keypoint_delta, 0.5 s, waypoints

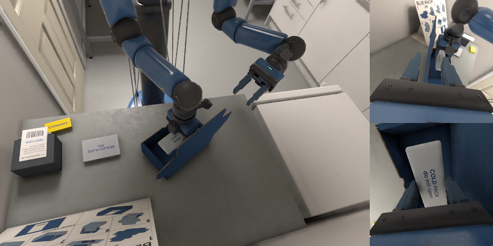R 60 645 340, 0 100 0, 68 0 -73, 58. L 241 481 405, -69 34 -64, -69 -3 73, 45. Base. Camera 756, 10 85 52, 99 -12 0

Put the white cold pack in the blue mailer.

R499582503503500497497501503 L500500500 B500500500
